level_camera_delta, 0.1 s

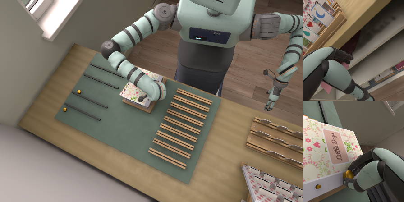R -91 978 462, 0 100 0, -17 0 99, 15, tips 13 25 104, 18 54 105, 4 52 105. L 523 1111 426, 0 100 1, 27 -1 96, 81, tips 13 10 103, 18 -89 104, 3 -90 105. Base. Camera 1832, -10 92 37, 99 10 0

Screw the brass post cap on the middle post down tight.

R500500501500552501485t501509498i499492498m500497499 L500500500500500500500 B500500500
